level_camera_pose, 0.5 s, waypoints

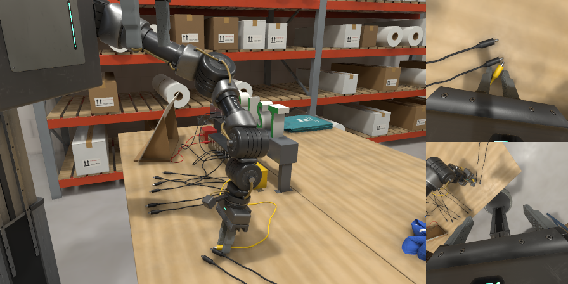R -100 -3 511, 0 100 0, -20 0 -98, 110. L 25 515 675, -23 97 -8, -32 0 95, 23. Base. Camera 530, 0 32 95, 100 1 0
R475499378500600500480500402110 L506629419477597492468500595023 B500500500

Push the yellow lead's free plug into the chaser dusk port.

L506629419477597492468500595000
